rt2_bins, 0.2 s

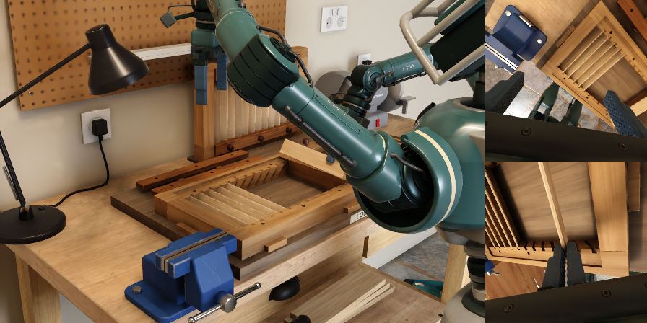R 384 -38 131, 5 46 -89, 0 -89 -46, 5. L 420 318 347, 0 0 -100, 50 -87 0, 110. Base. Camera -411 1038 621, 67 -65 -36, -69 -72 2

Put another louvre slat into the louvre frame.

0 132 168 127 147 126 127 255 128 128 128 128 128 128 0 128 128 128
